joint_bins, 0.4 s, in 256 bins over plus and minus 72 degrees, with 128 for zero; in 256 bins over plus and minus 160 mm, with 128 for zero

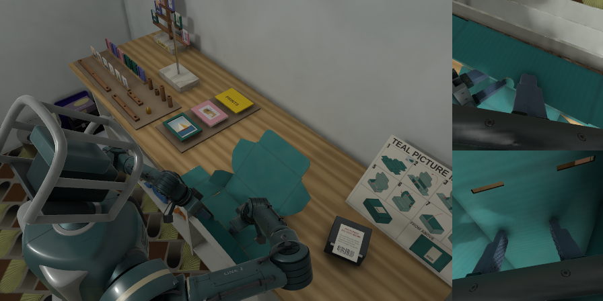R joints 95 26 -124 94 105 -39 -31, 463 -54 867, 2 36 -93, -100 4 0, 60. L joints 41 32 -66 129 33 -85 79, 376 27 916, 41 -33 -85, 8 94 -33, 0. Torso joints 430. Base. Camera 11 -520 1941, 44 53 -73, 77 -64 0

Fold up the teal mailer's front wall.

128 128 128 128 128 128 128 140 123 133 129 135 127 131 129 0 128 128 128 128
